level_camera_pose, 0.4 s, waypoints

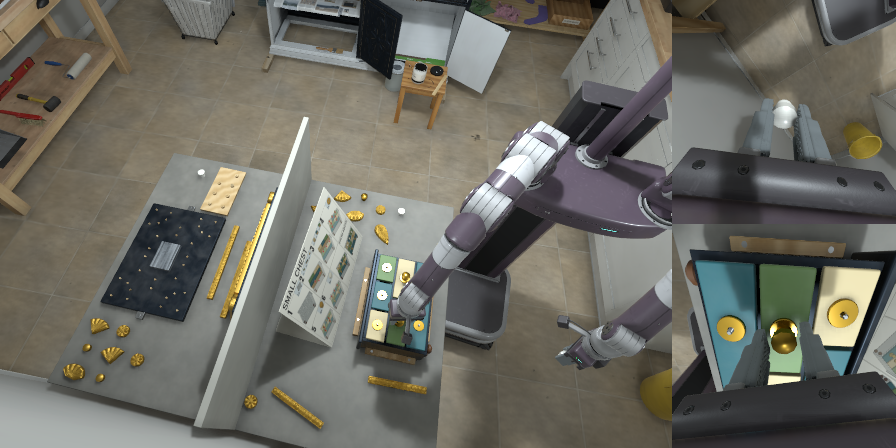R 226 1124 304, 0 100 0, -100 0 -2, 36. L 658 1052 188, 0 100 0, 80 0 60, 26. Base. Camera 1255, 2 87 49, 100 -3 0
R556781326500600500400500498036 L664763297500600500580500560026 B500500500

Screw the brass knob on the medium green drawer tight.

R556781326500600499437500423036 L664763297500600500580500560001
